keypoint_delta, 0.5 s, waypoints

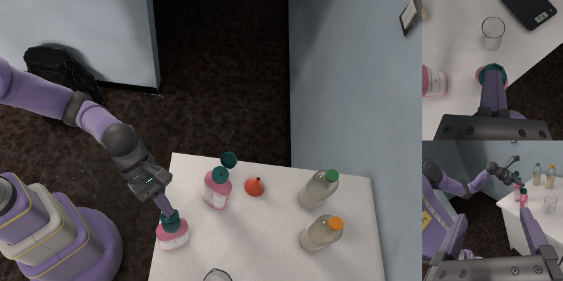R -432 455 -38, 67 7 74, 73 10 -68, 68. L -46 661 205, 52 64 -57, -75 2 -66, 0. Camera 898, 6 87 49, 100 -7 0

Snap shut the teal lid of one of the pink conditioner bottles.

R499500500499500500499499500 L506523484497499497504499503
